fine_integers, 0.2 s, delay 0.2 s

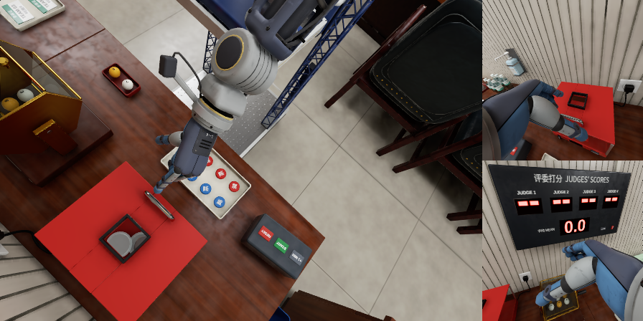R 621 -111 1374, 57 58 -59, 77 -63 12, 81, tips 13 -10 103, 18 89 104, 3 90 105, -11 90 102. L 730 261 1173, 41 -40 -82, -70 -71 0, 51, tips 13 6 105, 12 -81 106, 6 -36 62, -8 -34 55. Camera 803 374 1616, -38 -4 -92, -65 72 23
62131,-11118,137387,-22872,-11662,-12458,8060,1251,-1033,10330,1776,8897,10428,329,8961,10529,-1056,8988,10218,72980,26144,117319,25876,-10609,8219,5126,1274,551,10474,1243,-8061,10626,559,-3609,6197,-841,-3366,5501

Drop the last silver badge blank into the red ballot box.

done
